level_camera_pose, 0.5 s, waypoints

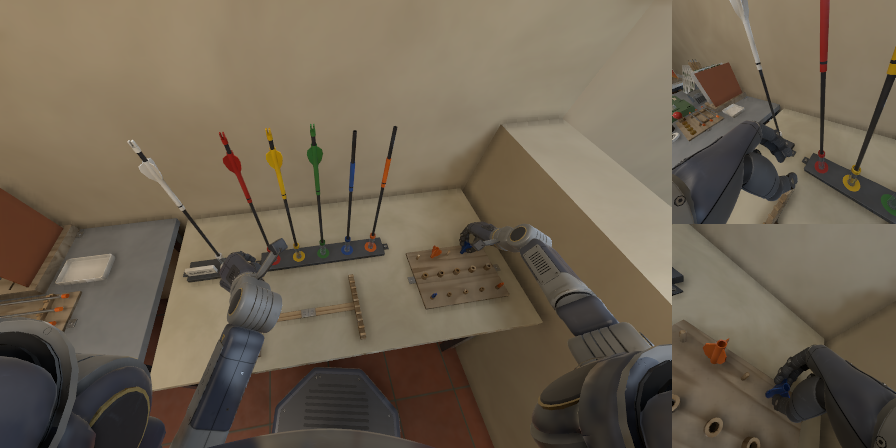R 444 734 444, 0 100 0, -15 0 99, 13, tips 15 32 124, 24 59 126, 6 61 125, -10 40 66, -21 39 59. L -201 573 288, 12 89 45, 88 12 -46, 22, tips 16 -28 125, 24 -66 125, 7 -65 126, -10 -40 66, -21 -39 60. Base. Camera 791, 0 81 59, 100 0 0
R611684361500600500485500599013t500500500i500500500m500500500r500500500l500500500 L450643322512589545588512454022t500500500i500500500m500500500r500500500l500500500 B500500500

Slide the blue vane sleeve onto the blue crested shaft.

R611684361500600500485500599000t500504500i499493499m500492500 L450643322512589545588511454023i500499500m499499500l501500499
